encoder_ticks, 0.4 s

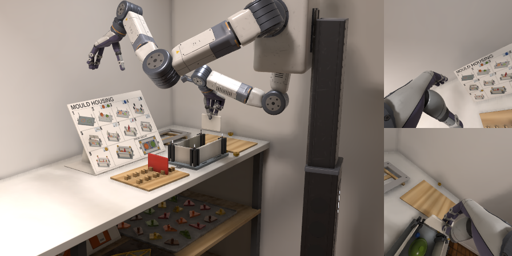R joints 3 -1 -2 106 -41 -114 90, 410 -316 172, 1 0 -100, -24 -97 0, 0, tips 15 38 123, 24 53 125, 7 53 124, -10 43 56, -22 42 51. L joints 59 16 -39 87 27 -94 34, 671 101 427, 0 0 -100, -100 5 0, 96, tips 15 12 123, 21 -106 124, 4 -106 125, -13 -107 122, -28 -104 102. Torso joints 916. Base. Camera -283 1721 666, 35 -90 -25, -93 -36 0
2087,2035,2030,3256,1583,749,3071,0,15,38,123,24,53,125,7,53,124,-10,43,56,-22,42,51,2719,2225,1601,3033,2354,983,2439,96,15,12,123,21,-106,124,4,-106,125,-13,-107,122,-28,-104,102,916,0,0,2048

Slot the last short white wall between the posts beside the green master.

2080,2031,2039,3230,1586,776,3087,0,18,58,115,21,42,120,6,45,120,-10,42,57,-21,41,51,2719,2226,1601,3033,2355,983,2438,96,15,12,123,21,-106,124,4,-106,125,-13,-107,122,-28,-104,102,915,0,0,2048
